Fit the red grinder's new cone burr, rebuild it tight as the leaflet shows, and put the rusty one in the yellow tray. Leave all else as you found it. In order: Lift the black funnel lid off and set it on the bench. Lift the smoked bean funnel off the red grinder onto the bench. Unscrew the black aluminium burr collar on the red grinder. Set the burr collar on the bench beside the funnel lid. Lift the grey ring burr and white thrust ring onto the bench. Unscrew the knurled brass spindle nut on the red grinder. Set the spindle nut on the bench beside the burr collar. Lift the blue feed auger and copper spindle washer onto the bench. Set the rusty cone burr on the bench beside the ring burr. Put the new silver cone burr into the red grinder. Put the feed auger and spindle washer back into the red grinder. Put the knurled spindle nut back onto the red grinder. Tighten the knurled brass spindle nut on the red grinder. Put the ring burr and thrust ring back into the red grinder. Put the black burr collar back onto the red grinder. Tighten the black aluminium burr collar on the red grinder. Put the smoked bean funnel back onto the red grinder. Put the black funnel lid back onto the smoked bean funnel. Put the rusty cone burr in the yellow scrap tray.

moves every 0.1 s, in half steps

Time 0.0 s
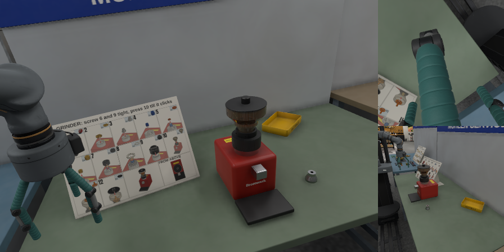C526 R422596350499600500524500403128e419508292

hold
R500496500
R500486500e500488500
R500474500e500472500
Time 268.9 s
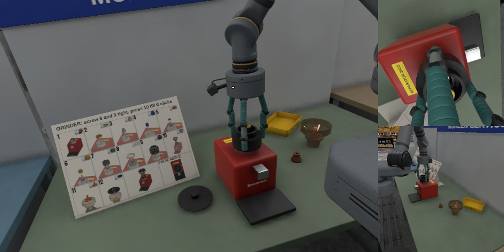C526 R531589405500600498566499425083e567472388

R493500502502520501500
R498500499500498500500
hold
hold
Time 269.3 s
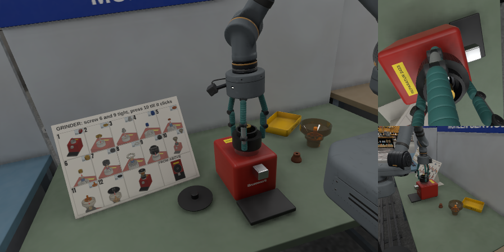C526 R531589405501600499565499424082e567472388

hold
hold
R498500499500498500514
hold
hold
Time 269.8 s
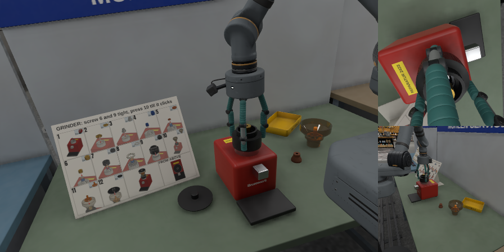C526 R531589405501600499566499425091e567472388

hold
hold
hold
R500494500
R500474500
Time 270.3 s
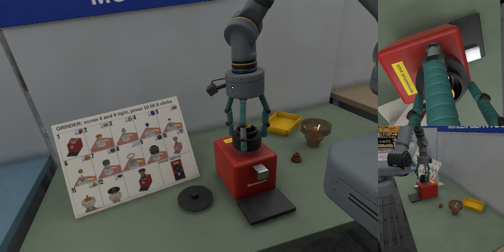C526 R531589405501600499566499425096e567472388

R500452500500500500527
R500432500
R505424504500498500500
R518430511500488500500
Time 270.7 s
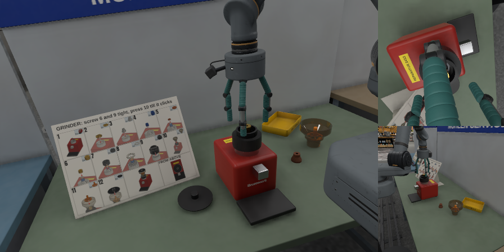C526 R531577405500600499566499425103e574467384

R533448524498480499500
R557478539499474498500
R576502553501468498500
R585512558500466500500
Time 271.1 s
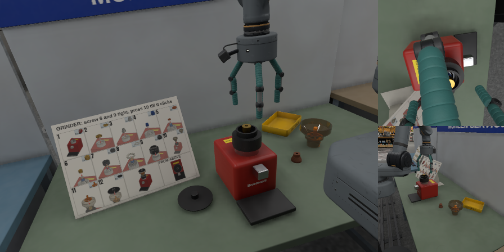C526 R542569413500600499580499439123e584465384

R587512558500466500500
R588512556501466498500
R585514558501466498500
R587514558500466500500
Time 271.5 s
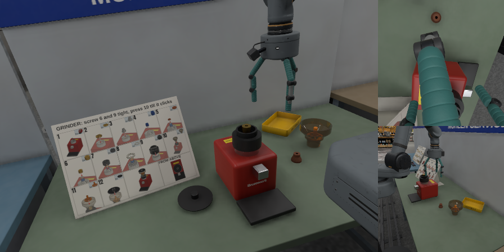C526 R561572426500600499593499462123e593466389

R587512558500466500500
R587512558502464501500
R587512560502464499500
R585514558501466498500
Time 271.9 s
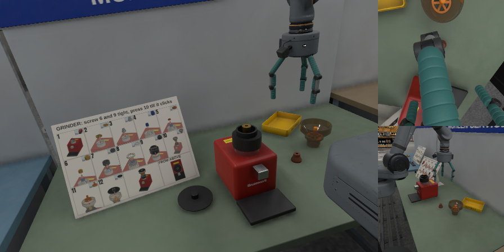C526 R580575439500600499599500488123e602468396

R585516558500466500500
R583524557502466501500
R580536554502466501500
R568558547502470499500
